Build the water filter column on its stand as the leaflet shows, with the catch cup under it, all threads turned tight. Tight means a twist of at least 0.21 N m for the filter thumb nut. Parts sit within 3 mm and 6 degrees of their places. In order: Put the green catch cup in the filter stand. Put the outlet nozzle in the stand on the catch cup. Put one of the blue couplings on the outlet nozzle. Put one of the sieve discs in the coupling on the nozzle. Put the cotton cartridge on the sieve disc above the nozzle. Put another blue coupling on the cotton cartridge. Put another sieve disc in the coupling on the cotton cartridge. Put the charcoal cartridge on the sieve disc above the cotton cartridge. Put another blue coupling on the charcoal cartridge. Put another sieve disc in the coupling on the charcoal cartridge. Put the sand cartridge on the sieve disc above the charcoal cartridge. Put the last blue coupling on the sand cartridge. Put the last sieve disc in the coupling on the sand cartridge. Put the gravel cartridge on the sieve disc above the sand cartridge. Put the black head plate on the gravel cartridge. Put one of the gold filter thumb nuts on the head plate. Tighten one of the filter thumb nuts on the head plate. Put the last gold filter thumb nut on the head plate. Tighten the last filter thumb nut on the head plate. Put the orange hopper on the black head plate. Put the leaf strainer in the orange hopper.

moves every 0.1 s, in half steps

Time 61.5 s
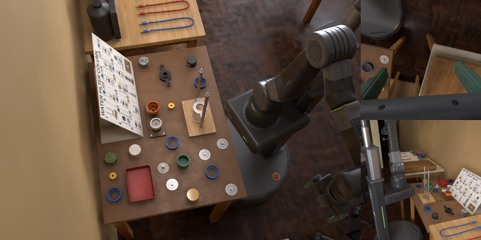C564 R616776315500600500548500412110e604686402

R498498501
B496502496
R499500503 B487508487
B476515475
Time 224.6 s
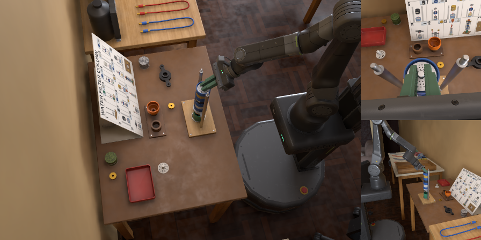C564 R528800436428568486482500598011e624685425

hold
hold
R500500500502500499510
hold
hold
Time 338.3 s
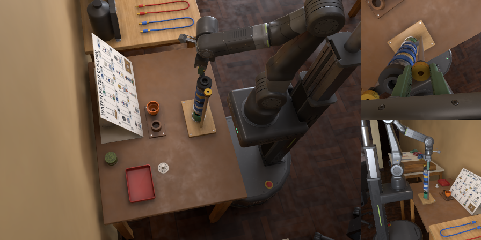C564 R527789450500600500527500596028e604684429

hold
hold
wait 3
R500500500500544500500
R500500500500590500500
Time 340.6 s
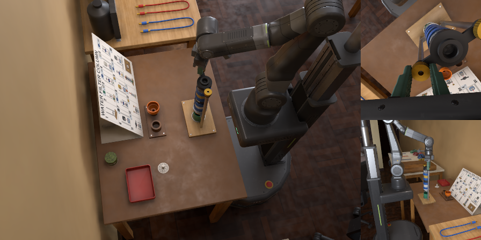C564 R527789450500600500459500409028e604684429

R500500500500552500500
R500500500500550500500
R500500500500550500500
R499500498500550500500
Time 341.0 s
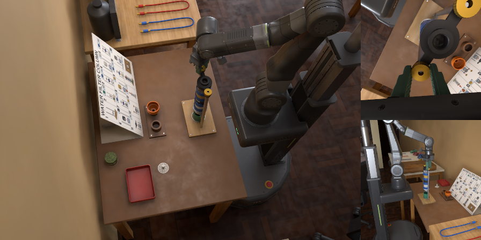C564 R527789450500600500429500430029e604684429

R499500498500538500500
R499500498500524500500
R500500500500520500500
R500500500500518500500
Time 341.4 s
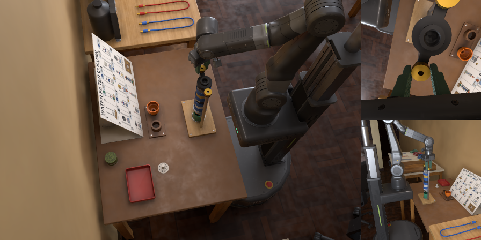C564 R527789450500600500415500447029e604684429

R500500500500516500500
R499500498500518500500
R499500498500532500500
R500500500500544500500
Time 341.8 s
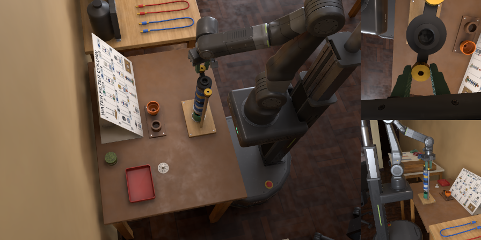C564 R527789450500600500407501462029e604684429

R500500500500548500500
R500500500500548500500
R499500498500552500500
R499500498500550500500
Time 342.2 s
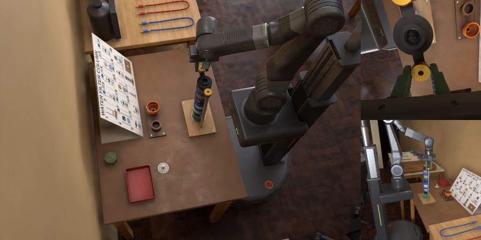C564 R527789450501600500400501498030e604684429

R500500500500538500500
R500500500500524500500
R500500500500518500500
R499500498500516500500
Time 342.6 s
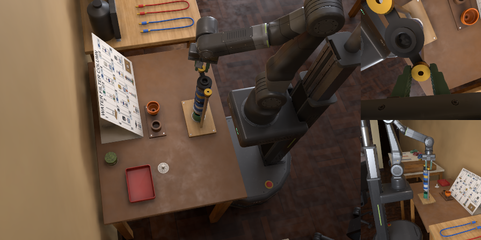C564 R527789450501600500402501520029e604684429

R499500498500516500500
R500500500500518500500
R500500500500530500500
R500500500500542500500
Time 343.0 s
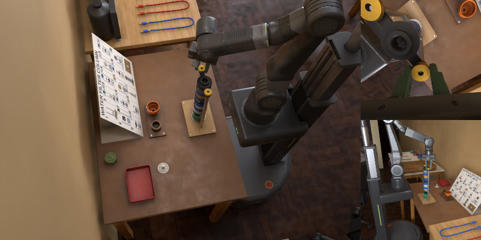C564 R527789450501600500406501535028e604684429

R499500498500550500500
R500500500500550500500
R500500500500538500500
R500500500500524500500
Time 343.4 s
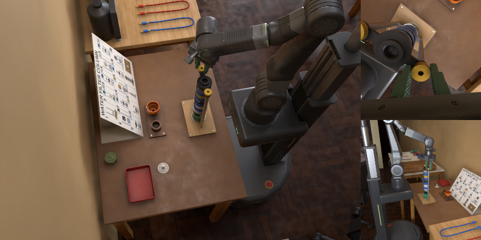C564 R527789450500600500423501563029e604684429

R500500500500518500500
R500500500500518500500
R500500500500518500500
R500500500500520500500
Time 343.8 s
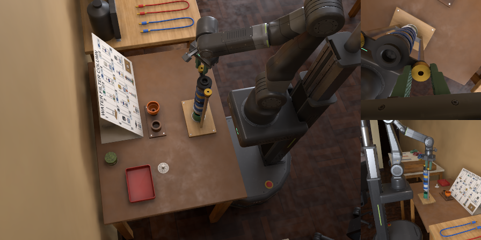C564 R527789450500600500432501573029e604684429

R500500500500530500500
R499500498502542499500
R499500498502548499500
R500500500500550500500
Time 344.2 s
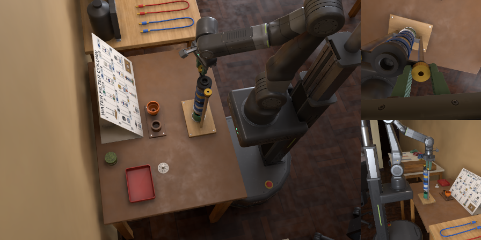C564 R527789450501600500455500589029e604684429

R500500500500552500500
R500500500500548500500
R500500500500530500500
hold
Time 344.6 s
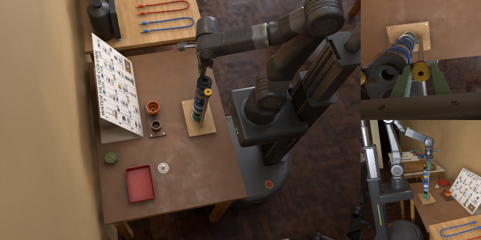C564 R527789450501600500485500599029e604684429

hold
R500500500500500500510
R500500500500500500509
hold
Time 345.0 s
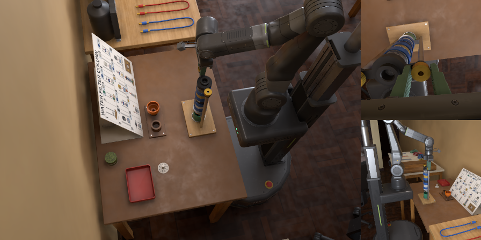C564 R527789450501600500485500599039e604684429

hold
R499500498500494500500
R499500498500458500500
R500500500500422500500
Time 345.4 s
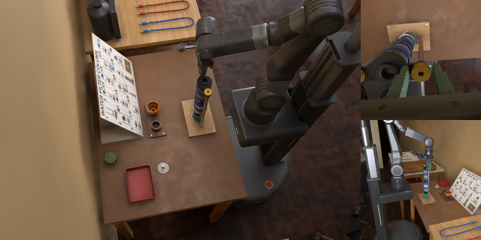C564 R527789450501600500473500596038e603684429

R502500499500404500500
R502500499500402500500
R500498500500400500500
R500500500500400500500
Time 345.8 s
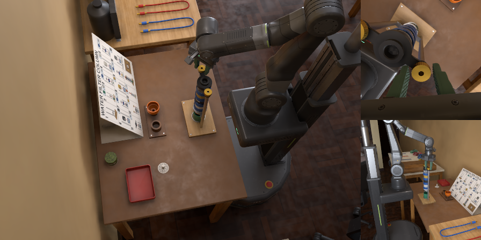C564 R527789450501600500415500553038e604684429

R500500500498402501500
R500500500498402501500
R500500500500400500500
R499500498500400500500
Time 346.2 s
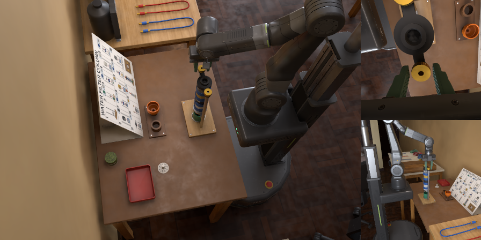C564 R527789450500600500402500481038e604684429

R499500498500402500500
R500498500500402500500
R500498500500400500500
R500500500500408500500
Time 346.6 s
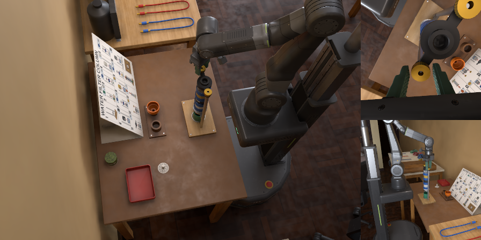C564 R527789450500600500441500420038e604684429

R500500500500442500500
R500500500
hold
R500500500500500500482
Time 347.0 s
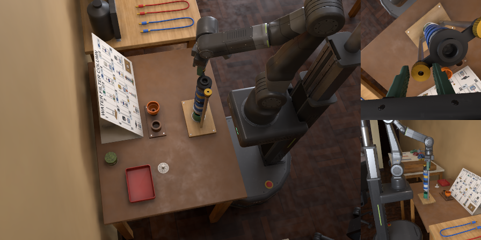C564 R527789450500600500463500407038e604684429

hold
hold
hold
hold
hold
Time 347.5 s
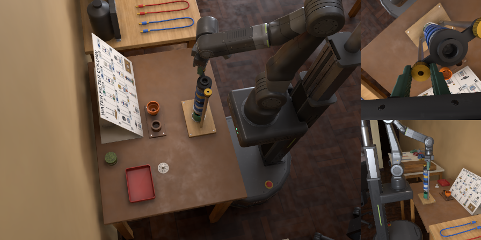C564 R527789450500600500463500407029e604684429

R500500500500522500500
R500500500502542499500
R500500500502550499500
R499500498500548500500
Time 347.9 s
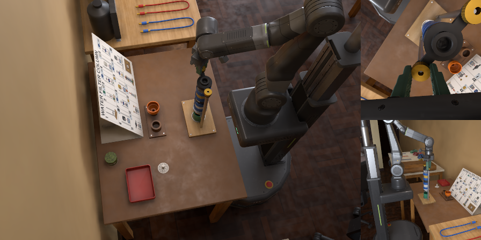C564 R527789450500600500438501422028e604684429

R499500498500536500500
R499500498500524500500
R499500498500498500500
hold
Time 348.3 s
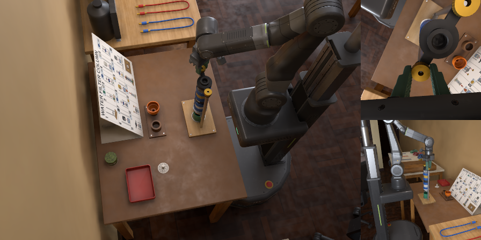C564 R527789450501600500431501427028e604684429

hold
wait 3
R499500498498502501500
R499500498498514501500
R499500498501526502500
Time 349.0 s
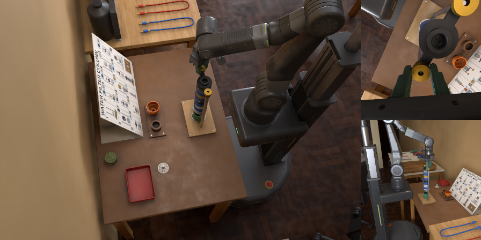C564 R527789450500600500427500431029e604684429

R499500498501534502500
R499500498500532500500
R497500499500522500500
hold
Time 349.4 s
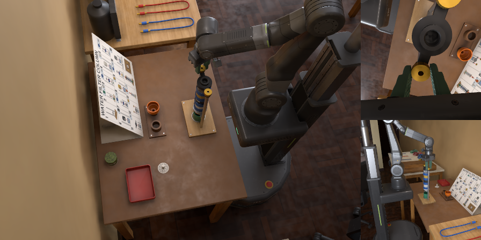C564 R527789450500600500416500445029e604684429

R499500498
hold
R499500498498500501510
R499500498498500501509
hold
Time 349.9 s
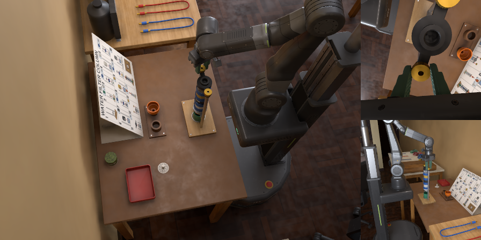C564 R527789450500600500416500445029e604684429

hold
hold
hold
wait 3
R500498500
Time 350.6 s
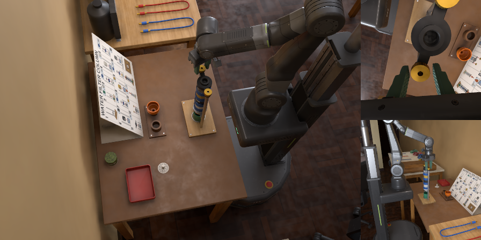C564 R527789450500600500416500445038e604684429

R500486500
R498474501
R492466502497498497500
R481464502490496493504
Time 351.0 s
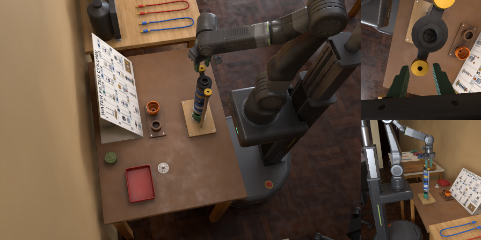C564 R526784450500600499416499445038e605684428

R459472508487494491500
R441488510484492490518
R429514508483492488500
R427536503483492488516
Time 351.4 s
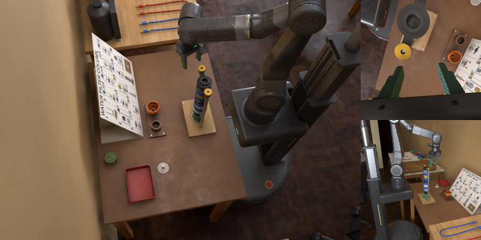C564 R515782451508599488419499441056e588684430

R431558494485492487500
R440574488486494489508
R449584484487494491500
R456586481488496492500
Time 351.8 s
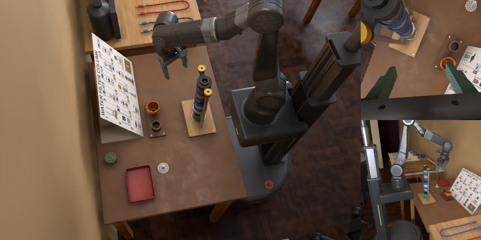C564 R501797449519596478423500437080e562689435

R460588479490496492500
R460588479490496493500
R460590479491498495500
R460588479494498496500
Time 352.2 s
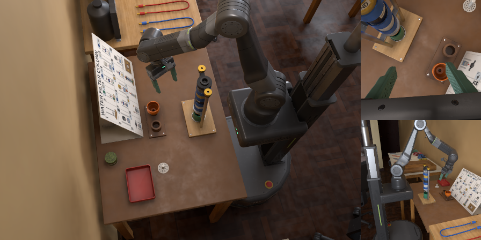C564 R492817445525592471424500435080e540699437

R457588482497498497500
R455584483497500497500
R456574485
R462560489498502501500
